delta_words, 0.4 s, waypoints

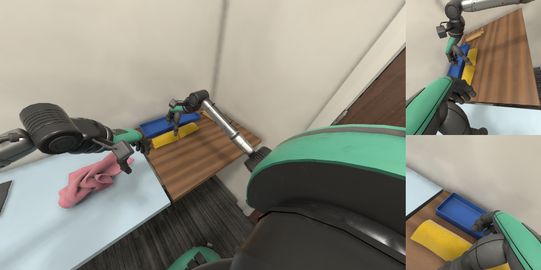R -106 426 524, -17 98 -12, -66 -2 75, 87, tips 47 -11 119, 21 88 125, 4 95 125, -13 94 121, -28 96 107. L -170 345 252, 0 100 -1, -31 -1 -95, 60, tips 15 -9 124, 21 -84 126, 4 -84 125, -12 -84 122, -28 -87 109. Base. Head -41 37. Camera 1303, 6 67 74, 100 -8 0

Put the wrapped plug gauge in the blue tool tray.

R left 2 down 20 away 3 cw 1 close 26t468520505i500496500m499490500r500491500l501493503 L right 0 open 1t500500500i500500500m500500500r500500500l500500500 B500500500
